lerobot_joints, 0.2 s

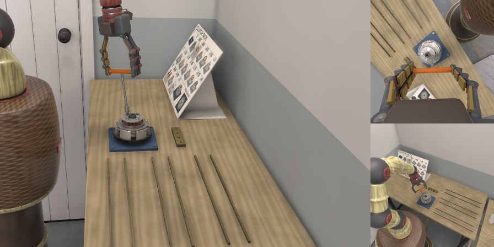R joints -20 -18 37 121 -13 35 149, 395 95 1058, 15 -8 -99, -87 47 -17, 93. Torso joints 276. Base. Camera 469 -1273 1544, 10 89 -44, 100 -8 6
{"j1.pos": -19.9, "j2.pos": -18.0, "j3.pos": 36.6, "j4.pos": 120.7, "j5.pos": -12.8, "j6.pos": 34.9, "j7.pos": 148.5, "grip.pos": 70, "t1.pos": 275.8, "forward.pos": 0.0, "left.pos": 0.0, "turn_left.pos": 0.0}

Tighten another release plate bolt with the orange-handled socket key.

{"j1.pos": -17.6, "j2.pos": -17.0, "j3.pos": 36.1, "j4.pos": 120.1, "j5.pos": -10.1, "j6.pos": 35.0, "j7.pos": 144.6, "grip.pos": 64, "t1.pos": 275.8, "forward.pos": 0.1, "left.pos": -0.1, "turn_left.pos": 0.0}
